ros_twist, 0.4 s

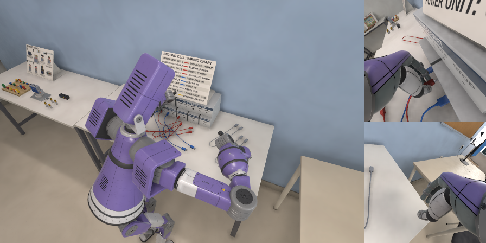R 469 -305 192, 8 6 -100, 78 -62 3, 25, tips 15 26 125, 24 67 125, 7 67 125, -10 40 66. L 511 426 65, 11 3 -99, 33 -94 1, 8, tips 15 -35 124, 24 -58 125, 7 -58 125, -10 -43 56. Base. Camera -184 -594 1113, 48 54 -69, 73 -69 -3

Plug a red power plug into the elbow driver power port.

right_twist: {linear: {x: 0.000, y: 0.000, z: 0.000}, angular: {x: 0.00, y: 0.00, z: 0.00}}
right_gripper: {position: 0.026}
right_thumb: {thumb_x: 0.000, thumb_y: 0.000, thumb_z: 0.000}
right_index: {index_x: 0.000, index_y: 0.000, index_z: 0.000}
right_middle: {middle_x: 0.000, middle_y: 0.000, middle_z: 0.000}
right_ring: {ring_x: 0.000, ring_y: 0.000, ring_z: 0.000}
left_twist: {linear: {x: 0.002, y: 0.000, z: -0.051}, angular: {x: -0.01, y: 0.01, z: 0.00}}
left_gripper: {position: 0.000}
left_thumb: {thumb_x: 0.000, thumb_y: 0.000, thumb_z: 0.000}
left_index: {index_x: 0.000, index_y: 0.000, index_z: 0.000}
left_middle: {middle_x: 0.000, middle_y: 0.000, middle_z: 0.000}
left_ring: {ring_x: 0.000, ring_y: 0.000, ring_z: 0.000}
cmd_vel: {linear: {x: 0.000, y: 0.000}, angular: {z: 0.000}}
